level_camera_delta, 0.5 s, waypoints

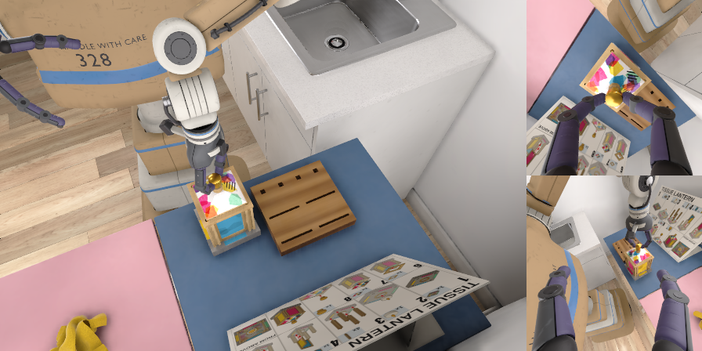R -352 444 461, 82 56 11, -4 24 -97, 126, tips 0 -74 146, 0 74 147. L -124 644 387, -1 100 -2, 37 2 93, 20, tips 0 19 145, 0 -18 146. Base. Camera 872, -3 85 52, 100 4 0

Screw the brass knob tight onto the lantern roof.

R500500500500500500500 L500501500500545500485t500476489i500535481 B500500500
